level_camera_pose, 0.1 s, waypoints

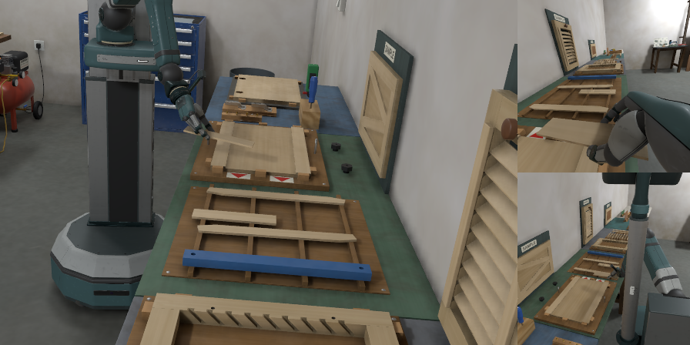R -104 538 1624, 71 69 -13, -17 0 -98, 26, tips 14 19 124, 15 74 125, 6 45 63. Base. Camera 643, 3 37 93, 100 -8 0
R474634656571569487483500402026t500500500i500500500m500500500 B500500500

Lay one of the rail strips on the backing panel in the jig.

R498636654572569491488499401011t502512498i501488498m500499500
